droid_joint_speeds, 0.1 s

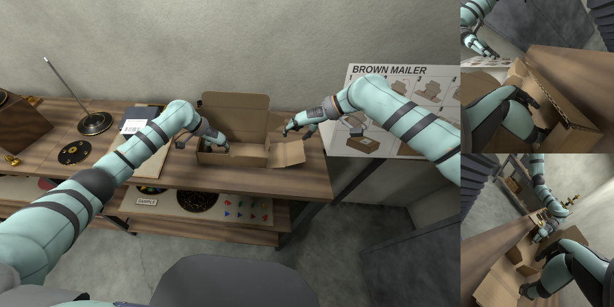R joints 57 50 -49 82 127 -75 -41, 517 -144 125, 8 13 -99, 0 99 13, 31, tips 12 9 105, 13 69 105, 5 37 63. L joints 44 27 -34 73 96 -82 -41, 523 99 15, 15 0 -99, 0 100 0, 29, tips 12 -11 105, 13 -68 106, 6 -36 62. Torso joints 308. Base. Head 6 50. Camera 98 8 578, 59 7 -80, 10 -99 -1

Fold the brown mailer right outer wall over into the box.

[-0.09, 0.11, 0.09, 0.01, 0.08, -0.03, -0.16, 0.61, 0.000, 0.000, 0.000, 0.000, 0.000, 0.000, 0.000, 0.000, 0.000, 0.00, 0.00, 0.00, -0.01, 0.00, 0.00, -0.01, 0.83, 0.000, 0.000, 0.000, 0.000, 0.000, 0.000, 0.000, 0.000, 0.000, 0.001, 0.000, 0.000, 0.00, 0.00, 0.00]
